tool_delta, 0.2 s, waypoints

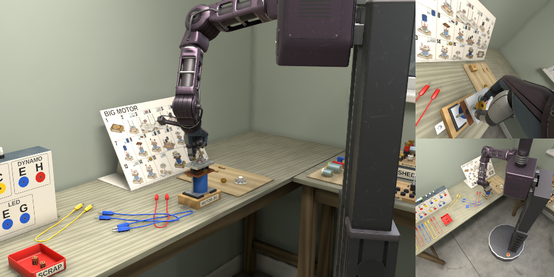R -47 434 1395, 1 100 0, 26 -1 96, 8, tips 13 25 104, 13 52 105, 6 38 53, -8 36 47, -18 35 43. Base. Camera 599, 0 26 97, 100 0 0

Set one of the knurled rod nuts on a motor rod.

R501501506500500500492t502512496i502488496r500500500l500500500 B500500500
